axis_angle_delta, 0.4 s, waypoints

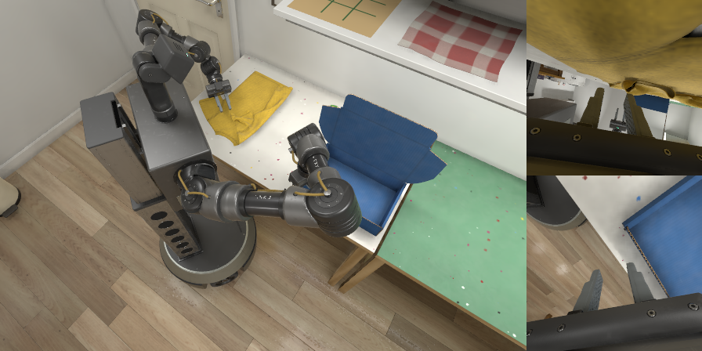R 401 -270 136, 0 0 -100, 98 17 0, 37. L 293 288 44, -3 -89 -45, 100 -3 0, 31. Base. Camera 84 -675 1060, 19 47 -86, 92 -40 -1

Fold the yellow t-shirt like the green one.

right position: 0.0 0.0 0.0
left position: -6.2 12.7 0.5; rotation: 1.00 -0.01 -0.01 8.0
base: 0.0 0.0 0.0
